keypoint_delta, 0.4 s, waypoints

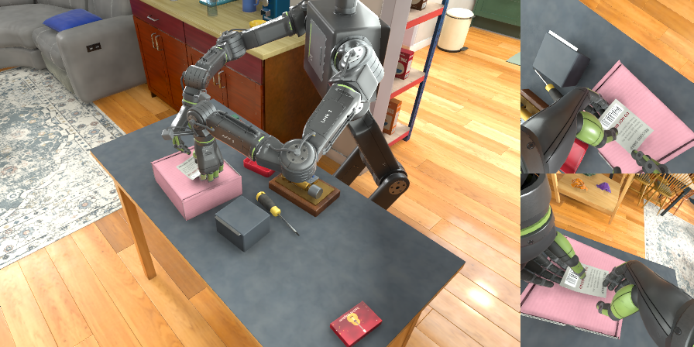R -225 764 1035, 30 95 -5, -86 25 -44, 30, tips 15 24 125, 21 69 125, 4 69 125, -12 70 122, -27 72 109. L -198 786 955, -29 75 59, -34 -66 67, 31, tips 15 -24 124, 21 -70 125, 4 -70 125, -12 -70 122, -27 -72 109. Base. Camera 898, -1 65 76, 100 1 0

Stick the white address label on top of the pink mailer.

R500501499504499503496501499t500500500i499500500m500500501r500500500l500500500 L500500500501502496498496502t500499500i500501500m500500500r500500500l500501500 B500500500
